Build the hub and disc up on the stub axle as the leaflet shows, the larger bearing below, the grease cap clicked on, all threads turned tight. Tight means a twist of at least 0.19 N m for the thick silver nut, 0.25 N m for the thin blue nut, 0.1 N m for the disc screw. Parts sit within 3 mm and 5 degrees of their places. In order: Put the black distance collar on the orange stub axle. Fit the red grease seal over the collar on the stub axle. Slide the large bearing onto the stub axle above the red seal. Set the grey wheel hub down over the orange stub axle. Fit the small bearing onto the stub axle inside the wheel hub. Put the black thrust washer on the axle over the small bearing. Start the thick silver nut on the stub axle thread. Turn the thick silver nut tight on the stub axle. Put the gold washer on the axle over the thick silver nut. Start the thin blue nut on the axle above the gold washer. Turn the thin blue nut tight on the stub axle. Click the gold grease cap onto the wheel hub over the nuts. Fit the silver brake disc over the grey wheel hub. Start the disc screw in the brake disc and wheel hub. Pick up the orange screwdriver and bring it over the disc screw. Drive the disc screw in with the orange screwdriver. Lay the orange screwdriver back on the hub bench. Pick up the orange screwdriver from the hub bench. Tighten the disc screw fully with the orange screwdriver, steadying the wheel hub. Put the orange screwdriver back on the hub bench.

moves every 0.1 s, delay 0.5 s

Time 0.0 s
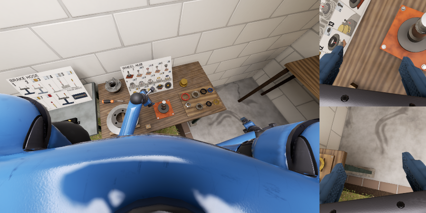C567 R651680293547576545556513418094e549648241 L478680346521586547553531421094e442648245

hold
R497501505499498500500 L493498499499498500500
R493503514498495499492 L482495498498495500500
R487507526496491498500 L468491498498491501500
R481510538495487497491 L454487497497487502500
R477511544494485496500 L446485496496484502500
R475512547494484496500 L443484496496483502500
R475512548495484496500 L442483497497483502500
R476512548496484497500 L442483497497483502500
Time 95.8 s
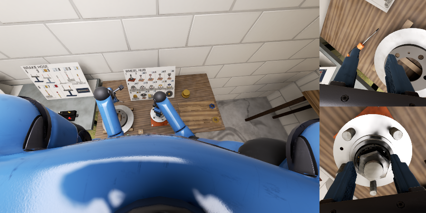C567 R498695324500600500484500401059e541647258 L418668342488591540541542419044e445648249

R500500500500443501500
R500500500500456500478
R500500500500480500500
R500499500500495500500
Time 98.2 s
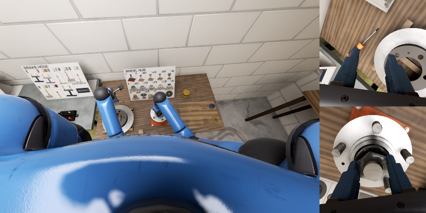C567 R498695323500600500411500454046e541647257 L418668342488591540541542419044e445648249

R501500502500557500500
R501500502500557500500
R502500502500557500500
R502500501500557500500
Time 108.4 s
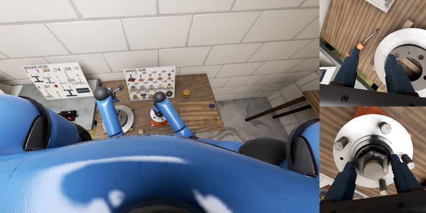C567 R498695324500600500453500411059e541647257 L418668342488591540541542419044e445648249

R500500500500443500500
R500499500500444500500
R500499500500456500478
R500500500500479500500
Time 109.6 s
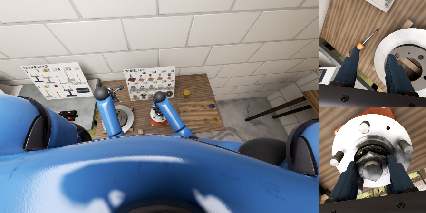C567 R498695324500600500597500477046e541647258 L418668342488591540541541419044e445648248

R500499499500552500500
R500499500500556500500
R500499500500557500500
R500499500500557499500
R500499500500557499500
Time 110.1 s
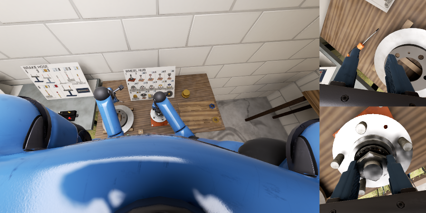C567 R498695323500600499592500462046e541647257 L418668342488591540541541419044e445648248

R500499500500557499500
R500499501500557499500
R500499501500557499500
R500499501500557499500
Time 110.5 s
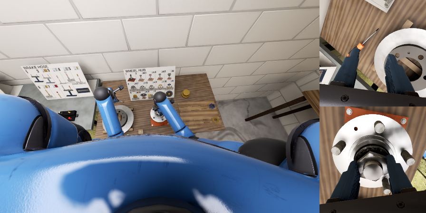C567 R498695324500600500521500402046e541647257 L418668342488591540541542419044e445648249

R500499501500556499500
R500499502500557499500
R500499502499557499500
R500499502499557499500
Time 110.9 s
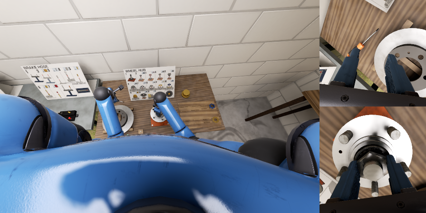C567 R498695323499600500447500415046e541647257 L418668342488591540541542419044e445648249

R501499502500557500500
R501499502500557500500
R501499502500557499500
R501499502500557499500
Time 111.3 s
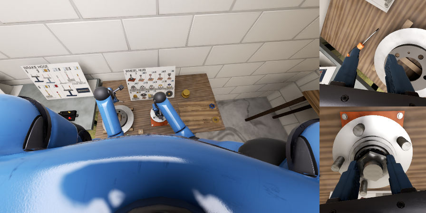C567 R498696323500600500400500496046e541647257 L418668342488591540541542419044e445648249

R502499502500558500500
R502499501500558499500
R502499501500557499500
R502499501500557500500
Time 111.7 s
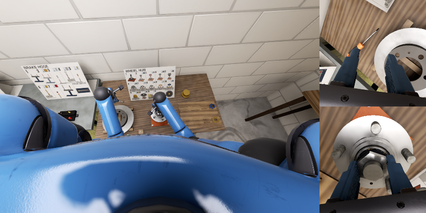C567 R498696323500600500425500566046e542647257 L418668342488591540541542419044e445648249

R502499501500557499500
R502499500500544499500
R502499500500521500500
hold
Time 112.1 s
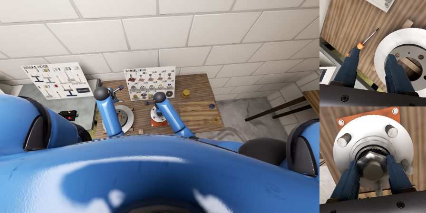C567 R497696323500600500514500599046e542647257 L418668342488591540541541419044e445648248

hold
R502499500499499500513
hold
R502499500500500500500
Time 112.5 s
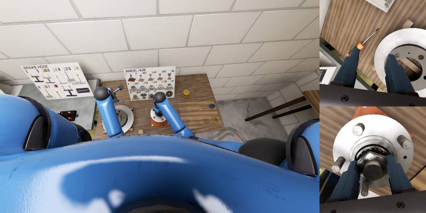C567 R497696323500600500569500573046e542647257 L418668342488591540541541419044e445648248

hold
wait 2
R500500499500495500500
R500500499500475500500
R500500500500454500500
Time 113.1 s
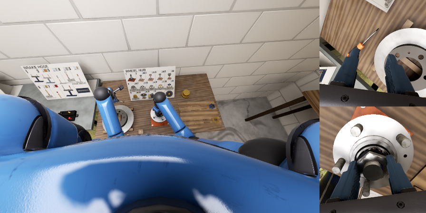C567 R498696324500600500569500572051e542647257 L418668342488591540541541419044e445648248

R500500500500445500500
R500500500500444500500
R500499500500444500500
R500499500500443500500
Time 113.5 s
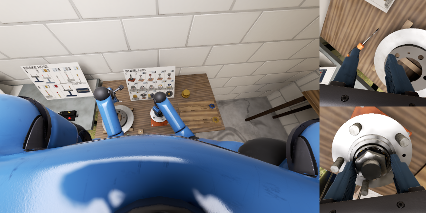C567 R498695324500600500563500578059e541647257 L418668342488591540541542419044e445648249

R500500500500443500500
R500500500500443500500
R500500500500443500500
R500499500500443500500
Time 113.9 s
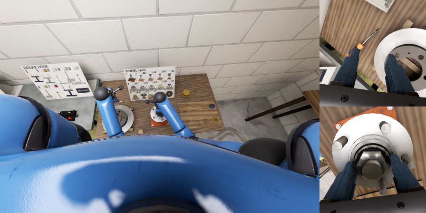C567 R498696324500600500486500599059e541647257 L418668342488591540541541419044e445648248

R500500500500443500500
R500500500500443500500
R500500499500444500500
R500499499500444500500
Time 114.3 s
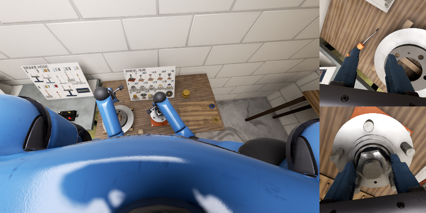C567 R498696324500600500415500552059e541647257 L418668342488591540541542419044e445648249

R500499500500443500500
R500500500500443500500
R500500500500443500500
R500500500500443500500
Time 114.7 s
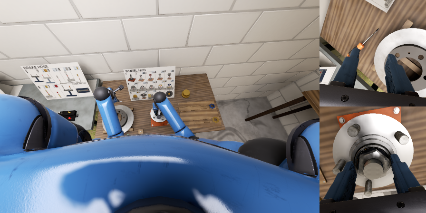C567 R498696324500600500405500468059e541647257 L418668342488591540541542419044e445648249

R500500500500444500500
R500500500500443500500
R500499500500443500500
R500499500500444500500
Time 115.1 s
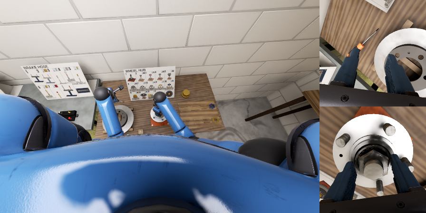C567 R498695324500600500453500412059e541647257 L418668342488591540541542419044e445648249

R500500500500444500500
R500500500500447500478
R500500500500467500500
hold
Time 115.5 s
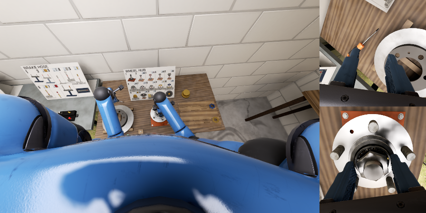C567 R498696324500600500548500412059e541647257 L418668342488591540541542419044e445648249

R500499500500498500500
hold
hold
R501499499500505500500
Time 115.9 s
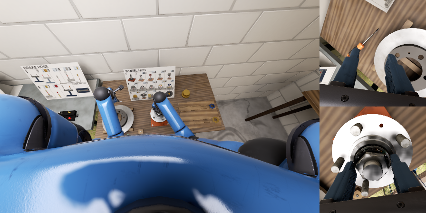C567 R498696324500600500596500473058e541647258 L418668342488591540541542419044e445648249

R500499500500524500500
R500499500500545500500
R500499500500554500500
R500499500500556500500
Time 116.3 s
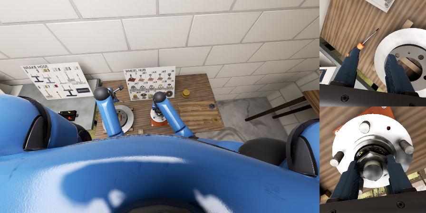C567 R498696324500600500597500477046e541647257 L418668342488591540541541419044e445648248

R500499500500555500500
R500499500500555500500
R500499500500556499500
R500499500500556499500
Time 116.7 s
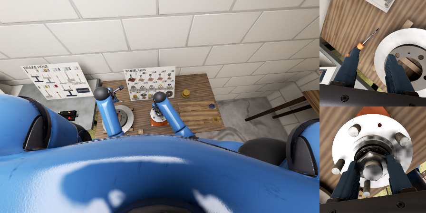C567 R498696324500600500583500444046e541647257 L418668342488591540541542419044e445648248

R500499501500556499500
R500499501500556499500
R500499501500556499500
R500499501500555499500
